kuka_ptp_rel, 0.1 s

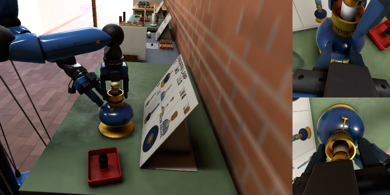R joints -33 22 74 0 -96 104, 495 51 959, 1 0 -100, -95 -31 -1, 70. L joints -20 -21 98 8 -22 -10, 443 73 919, 75 -33 -57, -40 -92 0, 40. Torso joints 842. Base. Camera 655 -619 1350, -5 86 -50, 100 9 4

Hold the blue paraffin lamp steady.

R: PTP_REL {A1 0.05, A2 -0.09, A3 0.15, A4 0.02, A5 -0.02, A6 -7.86}
